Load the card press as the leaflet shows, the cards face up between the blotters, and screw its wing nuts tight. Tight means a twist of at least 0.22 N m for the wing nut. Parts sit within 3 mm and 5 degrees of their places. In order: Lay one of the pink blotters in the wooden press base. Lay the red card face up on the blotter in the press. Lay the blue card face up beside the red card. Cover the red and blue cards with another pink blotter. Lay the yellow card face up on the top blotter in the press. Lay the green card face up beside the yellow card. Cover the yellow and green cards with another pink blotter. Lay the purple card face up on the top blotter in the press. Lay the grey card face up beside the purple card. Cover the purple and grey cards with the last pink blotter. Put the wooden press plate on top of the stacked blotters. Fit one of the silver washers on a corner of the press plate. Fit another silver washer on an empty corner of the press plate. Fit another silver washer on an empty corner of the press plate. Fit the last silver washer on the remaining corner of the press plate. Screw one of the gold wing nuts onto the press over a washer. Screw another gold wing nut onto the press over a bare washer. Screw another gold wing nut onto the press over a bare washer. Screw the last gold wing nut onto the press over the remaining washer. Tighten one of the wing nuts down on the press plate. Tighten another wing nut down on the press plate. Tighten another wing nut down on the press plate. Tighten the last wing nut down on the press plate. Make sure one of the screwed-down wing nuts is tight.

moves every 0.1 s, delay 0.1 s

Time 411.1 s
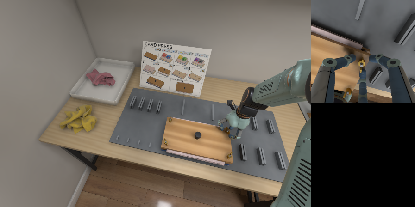C552 R590667336499600499594501465028t500477644i516509644m479512645e573536286

R500499501t500509497i489494494m515491493
R499495500t500502499i498498498m503496498
R499491500500499500500t500495502i507504503m493501503
R496483500500495500500t500491504i514508506m487504505
R491479499500488500500t500490503i515508506m486505505
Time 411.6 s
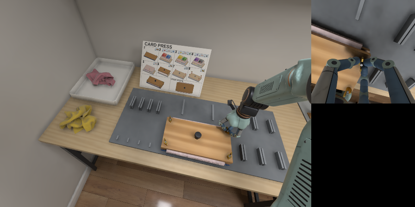C552 R590664336499600500594501467015t500481644i511506642m488510642e572534284

R481481496500475500500t500494502m487503504
R472485494500463500500m493501502
R465490493499454500500m499500500
R461494493499447500500
R460497493500445501500
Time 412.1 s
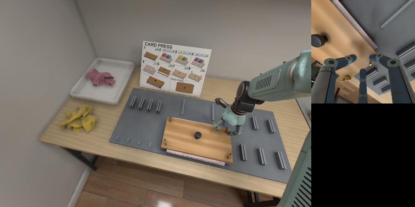C552 R576656333500600499596500528039t500473647i523513646m475514647e563527278

R460497492500445501500
R461497492499445500500
R461498492499445500500
R460499493499445501500m501500500
R461500493500446501500
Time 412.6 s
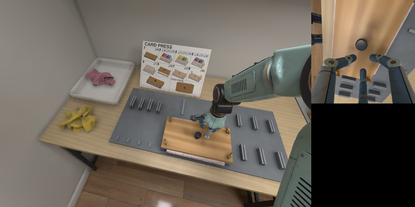C552 R554655329502600499524501597038t500473647i523513646m476514646e553524275

R460501492500445501500
R459502492499445501500
R461503492499446501500
R461504492500445501500
R461504492500446501500
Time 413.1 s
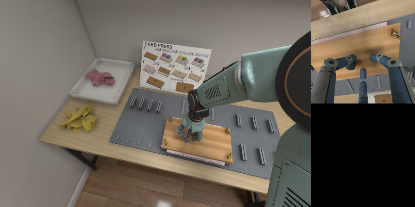C552 R533656324502600500429501570038t500473647i523513646m477514646e544524274

R460504492499446500500
R462506493499448500500
R466507494500452501500
R475507495500464501500
R483506496500476501500
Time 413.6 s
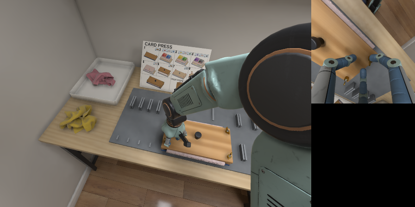C552 R513659320501600501401501483038t500473647i523513646m477514646e535526275

R492503498500488501500
R498501500
hold
hold
R499505501500503500500
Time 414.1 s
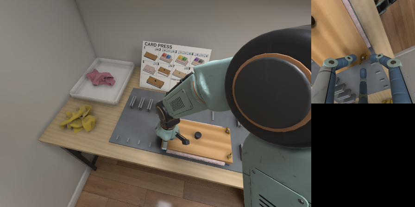C552 R510660320500600501405501468038t500473647i523513646m477514646e534526275

R499511501500504500500
R499513501500503500500
R500512501
R500508500
hold
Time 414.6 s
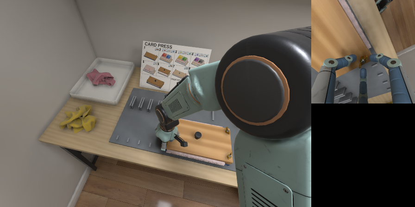C552 R510665320500600501404501472038t500473647i523513646m477514646e532530279

hold
hold
Rt500505500i496498500m504497500
hold
Rt500505500i496498500
Rt500503499i497499499m503498499
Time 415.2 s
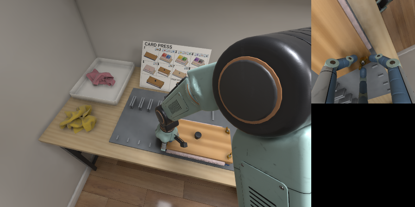C552 R509666320500600501404501472030t500477647i520511646m480512646e532529279

Rt500508497i491495496m509495496
R500502500t500503499i497498499m504498499
R500503500t500506498i492495497m508496497
R500503500t500496502i504502502m496502502
R500502500t500495502
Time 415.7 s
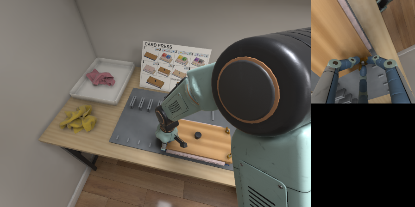C552 R509666320500600501404501472017t500483645i514508644m486508644e532530280

Rt500494502i505503503m494503503
Rt500495502
Rt500496502i503502502
hold
Rt500504501i497498501m503498501
Rt500505500m504498500
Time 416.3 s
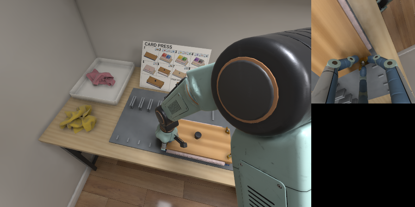C552 R509666320500600501404501472025t500479647i517510646m482510647e532530280

R500503500t500506499i496498500m505497500
Rt500507499i495497499m505497499
Rt500501500i495497500m505497500
R500502500i499500500
Ri501500500m505497500
Rt500501499m506496499
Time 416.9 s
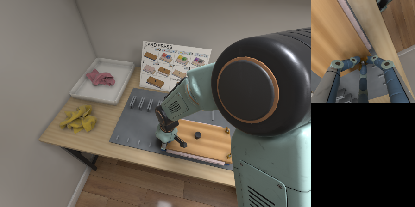C552 R509666320500600501404501472015t500483647i514508647m489507647e532530280

hold
R501503499m506496499
Rm506496499
Ri498500499m502497498
Rt500508497i490495495m509494494
R502502498t500514493i483490490m516490488
Rt500517491i479488487m521487485
R501502499i481488488
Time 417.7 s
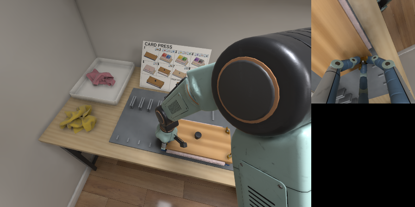C552 R509666320500600502404500472011t500485646i513508646m492506646e532530280

R501502498t500515492i482487488
R502502498i486485489
Ri487484490m518487487
R502503498
hold
Ri487483489
hold
Ri488482489
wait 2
R502503497499511500500i488481489
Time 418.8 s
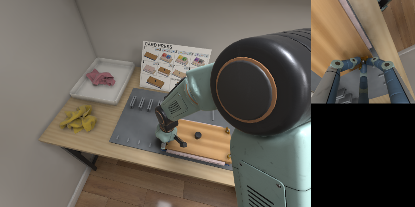C552 R509666321500600502404501472008t500485646i510509645m494505646e532530280

R502503497499530500500
R502503497499544500500
R502503496500548501500m515487488
R502503496500550501500
R501503495499549501500
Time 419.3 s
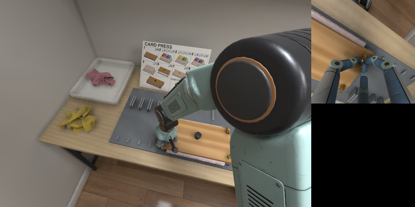C552 R509666321500600502407499536008t500484646i512507646m496505645e532530280

R500503495499549501500
R499503495500549501500
R498503495500550501500t500517492i487482489m514487489
R497503495500550501500t500516492i482489488m517487487
R496503496500550501500
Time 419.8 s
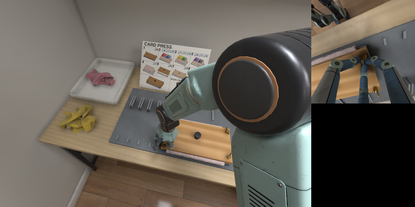C552 R510666321500600501471499596008t500484646i511507646m495506646e532530280

R495503497500549501500
R495502498501549501500
R495502499501550501500
R494503500501543501500
R494502501501530501500
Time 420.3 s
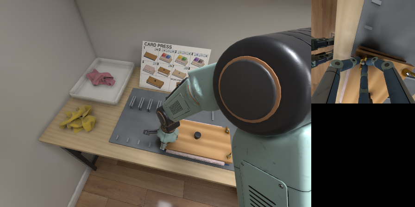C552 R510667320500600502557498582009t500485646i509509645m495507646e532530280

R494502502501521501500
R494503502501518501500
R494502503501518501500
R494502503501518501500
R494502503501518501500
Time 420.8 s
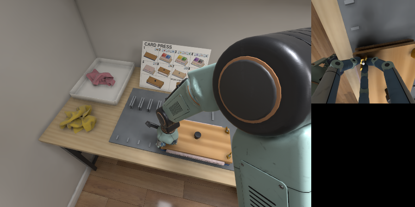C552 R510667320501600502584498554009t500486646i510510645m495507646e532530280

R495502504501518501500
R495502504501514501500
hold
hold
hold
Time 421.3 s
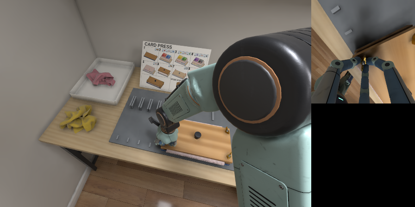C552 R510667320501600502594499535010t500486646i511510646m496509646e532530280

R496502503501505501500
R497502503501512501500
R498502502501517501500i482488488m516482486
R498502502501519501500
R498502502500519500500
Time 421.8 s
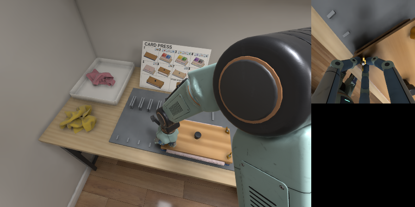C552 R510667319500600502598499520010t500485646i511508646m497510646e532530279

R498502502500519500500i481490488m514480487
R498502502501515500500
R499502502501508500500i480491488m510477488
Rm507476489
R498502502
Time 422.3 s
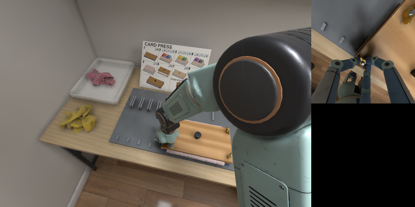C552 R510667320500600502600500494011t500485646i511508646m501512644e532530280

Rm505475489
R498502502500497499500
R498502502500490499500t501516492i479492487m505473489
R499502501500485499500
R499502501500483499500t501516492i480492488m506472488
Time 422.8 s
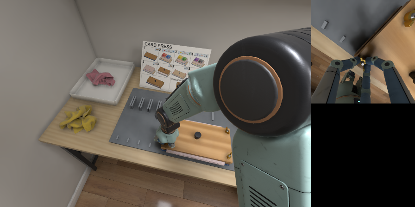C552 R510667320500600502600500505010t500485646i509509645m499511645e532530279

R499503500500486499500
R498503500500493500500t501516492i484491490
hold
hold
R498503499t501513494i489493493m511482490
